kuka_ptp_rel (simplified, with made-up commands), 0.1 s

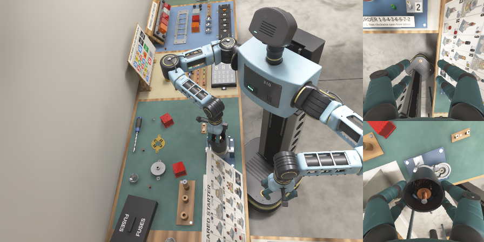R joints 91 32 -94 123 -91 86 63, 339 -50 975, -1 1 -100, -88 -47 1, 61, tips 19 -38 130, 19 39 131, -19 41 131, -19 -40 131. L joints 137 77 -124 118 -76 95 -6, 397 329 1079, 0 -1 -100, 71 -71 1, 50, tips 19 33 131, 19 -33 132, -19 -33 131, -19 34 131. Torso joints 726. Base. Camera 801 520 2124, -28 -53 -80, -76 63 -16

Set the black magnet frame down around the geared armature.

R: PTP_REL {A1 -0.26, A2 0.00, A3 -0.27, A4 0.03, A5 -0.40, A6 -0.21, A7 0.06}
R: GRIP(46.2)
L: GRIP(50.4)
